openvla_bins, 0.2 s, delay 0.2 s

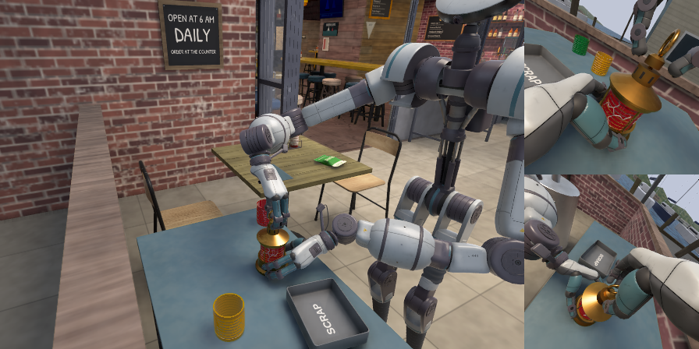R 36 136 950, -2 92 39, 34 38 -86, 39, tips 21 28 153, 34 88 154, 9 88 155. L 42 283 1011, -78 37 50, 38 -36 85, 87, tips 25 -5 153, 35 -110 154, 11 -114 154. Camera 694, 2 -91 -41

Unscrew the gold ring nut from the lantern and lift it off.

128 128 128 127 128 127 59 128 130 128 128 125 128 128 126 128 128 128 128 128 128 128 156 128 128 128 128 128 128 128 128 128
